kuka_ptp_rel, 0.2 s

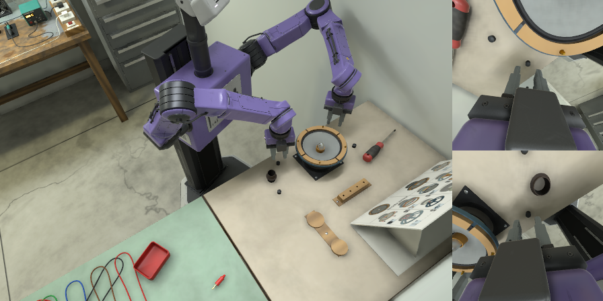R joints 150 5 48 113 -15 -63 125, 380 -4 62, 1 0 -100, -71 -70 -1, 30. L joints 131 56 56 113 -39 -99 8, 461 240 73, 0 -1 -100, -94 -33 0, 30. Torso joints 609. Base. Camera 743 -567 1000, -45 39 -80, 75 65 -10

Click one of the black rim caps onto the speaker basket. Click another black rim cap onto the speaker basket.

R: PTP_REL {A1 -1.31, A2 -0.71, A3 -0.62, A4 0.73, A5 -2.18, A6 2.45, A7 -1.19}
L: PTP_REL {A1 -2.15, A2 0.73, A3 -0.54, A4 1.21, A5 -3.56, A6 2.67, A7 -1.25}
